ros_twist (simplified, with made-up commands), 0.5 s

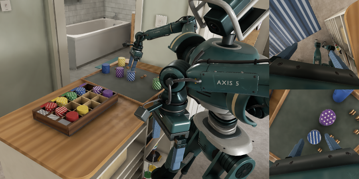R 170 -665 98, 25 -1 -97, -6 -100 0, 72. L 370 259 252, 0 0 -100, 0 -100 0, 110. Base. Camera 609 661 659, -30 -84 -46, -95 31 6

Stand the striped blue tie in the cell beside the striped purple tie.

right_twist: {linear: {x: 0.000, y: 0.002, z: -0.030}, angular: {x: 0.00, y: 0.00, z: 0.00}}
right_gripper: {position: 0.072}
left_twist: {linear: {x: 0.000, y: 0.000, z: 0.000}, angular: {x: 0.00, y: 0.00, z: 0.00}}
left_gripper: {position: 0.110}
cmd_vel: {linear: {x: 0.000, y: 0.000}, angular: {z: 0.000}}
